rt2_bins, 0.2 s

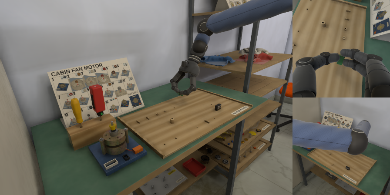R 830 -350 88, 1 54 -84, 99 11 8, 4, tips 0 -16 158, 15 7 159, -15 15 160. Base. Camera 193 266 445, 78 -50 -39, -56 -82 -7

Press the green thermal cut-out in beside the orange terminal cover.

0 124 123 129 178 125 119 255 128 128 128 128 128 128 128 128 128 128 128 128
